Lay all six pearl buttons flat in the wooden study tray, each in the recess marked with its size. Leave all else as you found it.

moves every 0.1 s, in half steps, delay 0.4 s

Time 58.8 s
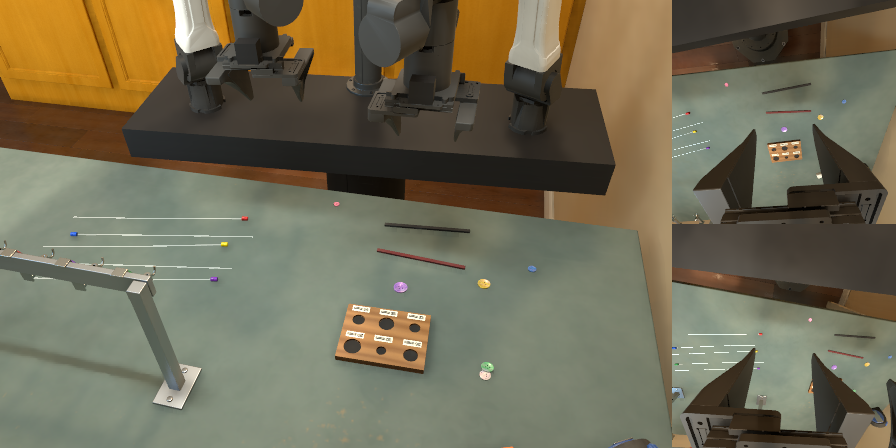C543 R470611441500600500598500482075 L528615418502600501598499482075

hold
R493500502 L502512494
R481500504 L503528486499502502460
R466500506 L510540463499504502460
R452498507 L517544434499506504474
R450498507 L522546410499506504500
R457498505 L524544398497506503500
R473500505 L525542390494506504500
R486500503 L525542385496506505500
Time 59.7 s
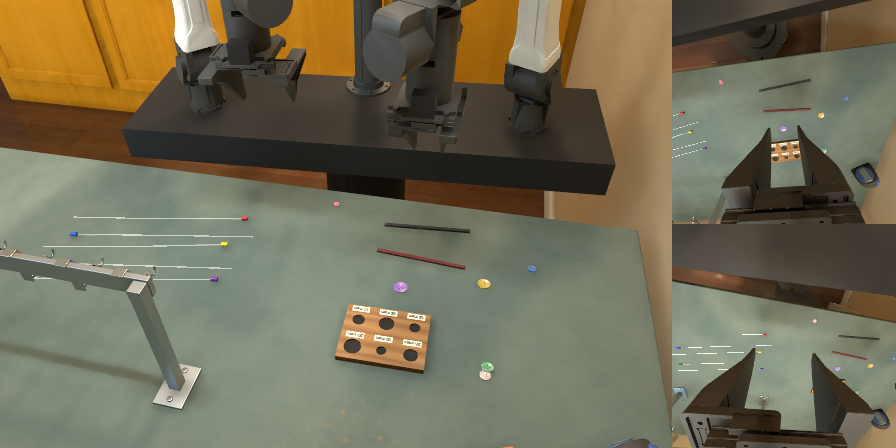C543 R465612442500600500598500482075 L530621412500600500598500480026

L526542388496506505500
L524542392497506503500
L525540400497506503500
L522540408497506503500
L523536419497506503500
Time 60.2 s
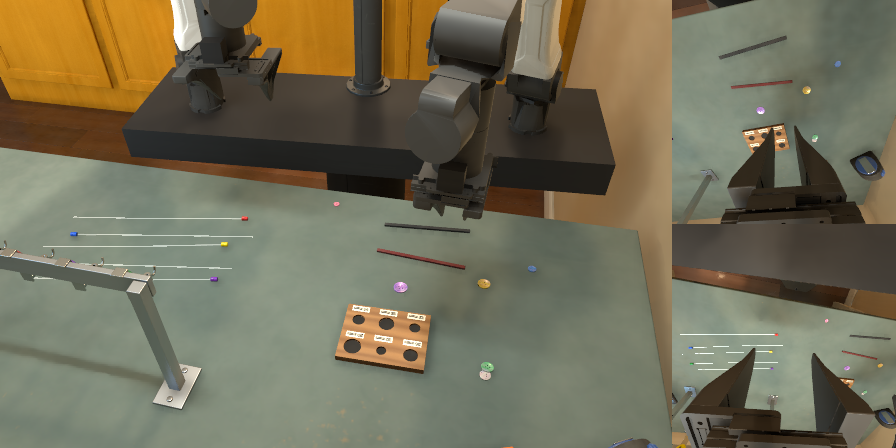C543 R459612443500600500598500482075 L535630387497600497597502475026

L520532426497506503500
L516534435497506503500
L513542439497508503500
L509554450497508503500
L507564464499506504500
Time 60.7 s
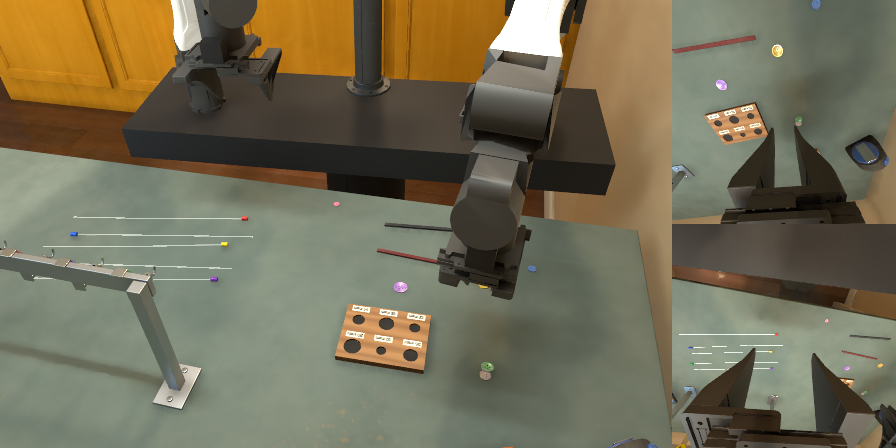C543 R459612443500600500598500482075 L541639366496600495596503471026

L505558481499504504500
L507552494
L507542505
hold
hold
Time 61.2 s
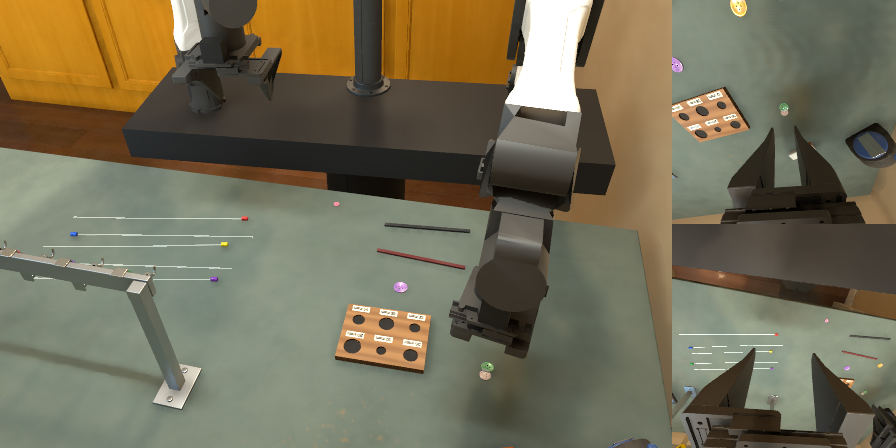C543 R459612443500600500598500482075 L542649356493599492594504466026

hold
L498522499502496501500
L496534499504492501500
L497538497504488501500
L496536499504488500500
L499530497
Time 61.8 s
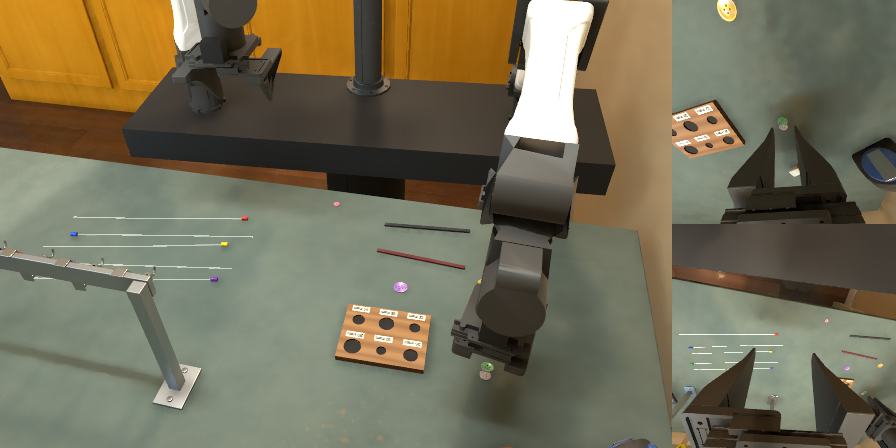C543 R459612443500600500598500482075 L543653356493599493594504466026

L499526497
hold
L501516498499500502486
hold
hold
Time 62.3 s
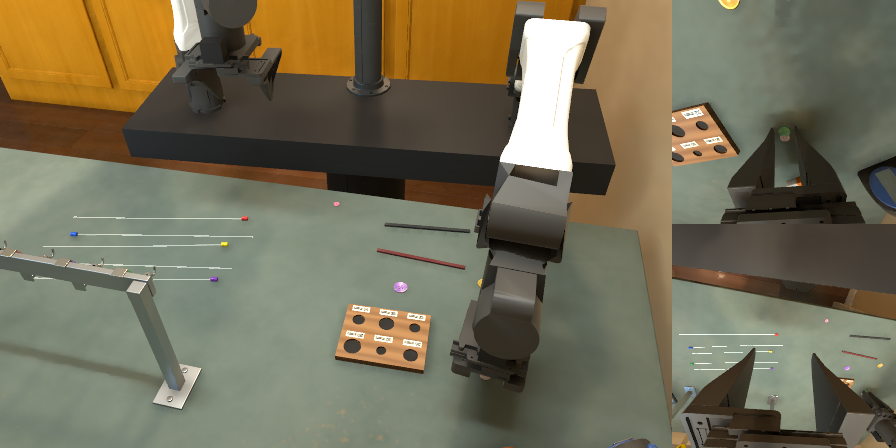C543 R459612443500600500598500482075 L542660356494600495596505473026

L496518500502498501495
hold
hold
hold
hold
L499504497500486500500
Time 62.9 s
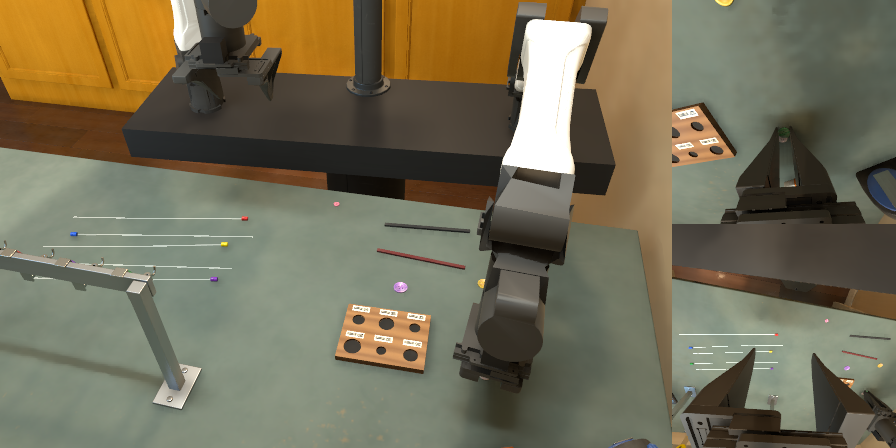C543 R459612443500600500598500482075 L543660356493600494596505473015

L500492496500474500500
L497486497500464500500
L497480497498460499500
L495472496497458501500
L493466495499458502500
L485468499502458501500
L473470503503460499500
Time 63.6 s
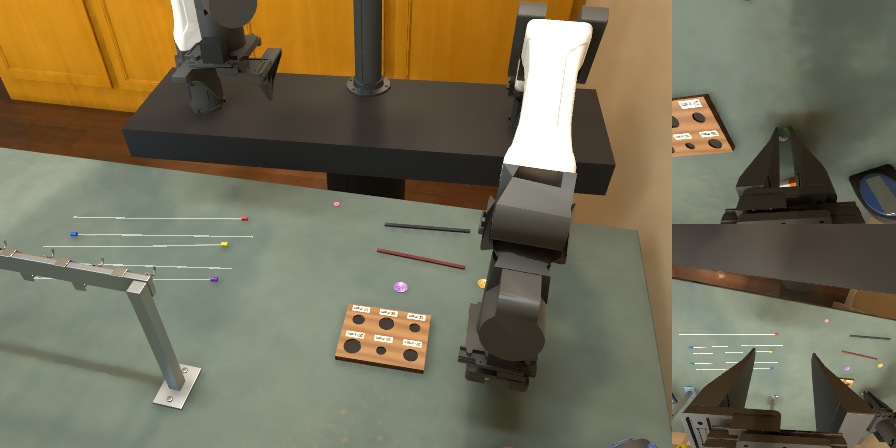C543 R459612443500600500598500482075 L542659356495600494599504490015

L469474503503460499500
L463478503503460499500
L458486503503458499500
L455496504503458499500
L457502505503458499500
